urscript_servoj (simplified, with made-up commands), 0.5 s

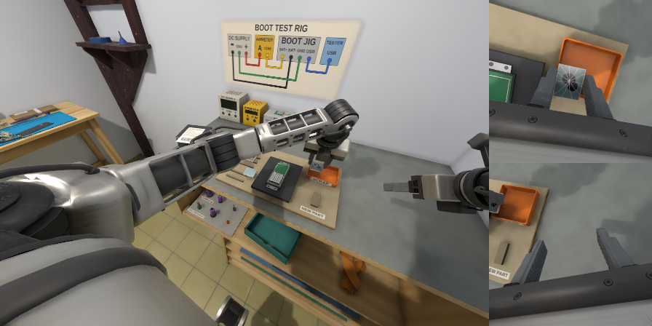R joints 37 25 -20 108 -141 91 4, 546 -162 121, 57 31 -76, 47 -88 0, 70. L joints 69 8 -61 66 -136 91 53, 598 48 70, 33 3 -94, 9 -100 0, 37. Torso joints 355. Base. Camera 112 44 436, 64 39 -66, 52 -85 0
right: servoj([0.6482, 0.4295, -0.3444, 1.8798, -2.4539, 1.5798, 0.0717])
right: rq_move(92)
left: servoj([1.2011, 0.1367, -1.0666, 1.1551, -2.3755, 1.5929, 0.9188])
left: rq_move(169)
set_torso([0.355])
set_base([0.000, 0.000, 0.0000])

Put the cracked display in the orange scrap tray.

right: servoj([0.6481, 0.4293, -0.3441, 1.8795, -2.4531, 1.5792, 0.0711])
left: servoj([1.2249, 0.0302, -1.0921, 0.9895, -2.3994, 1.5236, 0.9023])
left: rq_move(176)
